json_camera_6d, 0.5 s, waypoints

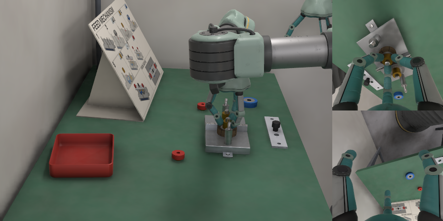R 443 -200 1614, -3 92 39, -77 22 -59, 142, tips 0 -82 147, 71 41 147, -71 41 147. L 156 26 1351, -3 92 39, -100 -5 3, 19, tips 0 17 145, 15 -9 145, -15 -8 145. Base. Camera 605, 3 -92 -39
{"right": {"position": [0.443, -0.200, 1.614], "rotation": [0.632, 0.321, -0.705, -0.774, 0.224, -0.592], "gripper": 0.142, "thumb": [0.000, -0.082, 0.147], "index": [0.071, 0.041, 0.147], "middle": [-0.071, 0.041, 0.147]}, "left": {"position": [0.156, 0.026, 1.351], "rotation": [-0.049, 0.388, -0.920, -0.998, -0.046, 0.034], "gripper": 0.019, "thumb": [0.000, 0.017, 0.145], "index": [0.015, -0.009, 0.145], "middle": [-0.015, -0.008, 0.145]}, "base": [0.000, 0.000, 0.000]}

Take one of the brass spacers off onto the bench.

{"right": {"position": [0.443, -0.200, 1.614], "rotation": [0.632, 0.322, -0.705, -0.774, 0.223, -0.592], "gripper": 0.142, "thumb": [0.000, -0.082, 0.147], "index": [0.071, 0.041, 0.147], "middle": [-0.071, 0.041, 0.147]}, "left": {"position": [0.138, -0.017, 1.334], "rotation": [-0.049, 0.389, -0.920, -0.998, -0.046, 0.034], "gripper": 0.004, "thumb": [0.000, 0.007, 0.141], "index": [0.002, -0.001, 0.139], "middle": [-0.002, -0.001, 0.139]}, "base": [0.000, 0.000, 0.000]}
